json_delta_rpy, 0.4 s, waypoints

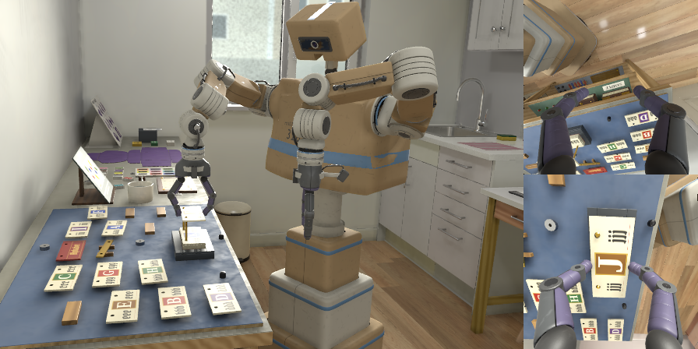R 461 -91 118, -3 -6 -100, -86 51 0, 53, tips 0 -36 146, 0 34 146. L 388 248 150, 0 0 -100, 71 71 0, 68, tips 0 43 146, 0 -42 147. Base. Camera 1221 952 518, -68 -70 -22, -72 69 3

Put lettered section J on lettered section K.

{"right": {"position": {"x": 0.3, "y": -0.1, "z": -34.3}, "grip": 0.31, "thumb": {"thumb_x": 0.0, "thumb_y": 7.6, "thumb_z": -1.1}, "index": {"index_x": 0.0, "index_y": -10.3, "index_z": -1.6}}, "left": {"position": {"x": 0.1, "y": 0.1, "z": -0.1}, "thumb": {"thumb_x": 0.0, "thumb_y": 0.4, "thumb_z": -0.1}, "index": {"index_x": 0.0, "index_y": -1.1, "index_z": 0.0}}}
